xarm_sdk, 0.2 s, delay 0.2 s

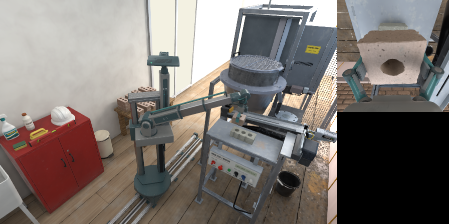R 285 741 1217, 0 0 -100, -72 69 0, 91. Base. Camera 1447 -62 2127, -82 15 -55, 18 98 0
arm.set_servo_cartesian([285.1, 740.8, 1216.6, -179.9, 0.1, -133.6])
arm.set_gripper_position(807)
base.move(0.0, 0.0, 0.0)

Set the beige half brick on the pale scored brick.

arm.set_servo_cartesian([330.7, 782.0, 1162.6, -179.9, -0.1, -136.4])
arm.set_gripper_position(708)
base.move(-0.1, 0.1, 0.0)
